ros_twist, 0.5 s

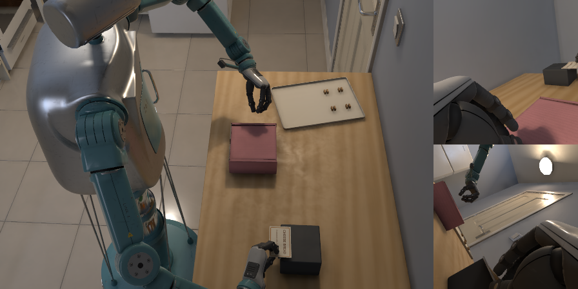R 416 -375 82, 61 50 -61, 14 70 71, 4, tips 15 36 124, 21 57 125, 4 53 126. L 458 152 112, -15 -60 -78, -72 61 -33, 6, tips 15 -36 125, 21 -57 125, 4 -57 126. Base. Camera 260 -1015 1309, 3 65 -76, 99 -11 -5

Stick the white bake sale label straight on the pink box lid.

right_twist: {linear: {x: 0.001, y: 0.002, z: 0.016}, angular: {x: -0.06, y: 0.01, z: 0.00}}
right_gripper: {position: 0.000}
right_thumb: {thumb_x: 0.001, thumb_y: 0.014, thumb_z: -0.005}
right_index: {index_x: 0.000, index_y: -0.010, index_z: -0.003}
right_middle: {middle_x: 0.001, middle_y: -0.008, middle_z: -0.004}
left_twist: {linear: {x: 0.000, y: 0.000, z: 0.000}, angular: {x: 0.00, y: 0.00, z: 0.00}}
left_gripper: {position: 0.006}
left_thumb: {thumb_x: 0.000, thumb_y: 0.000, thumb_z: 0.000}
left_index: {index_x: 0.000, index_y: 0.000, index_z: 0.000}
left_middle: {middle_x: 0.000, middle_y: 0.000, middle_z: 0.000}
cmd_vel: {linear: {x: 0.000, y: 0.000}, angular: {z: 0.000}}
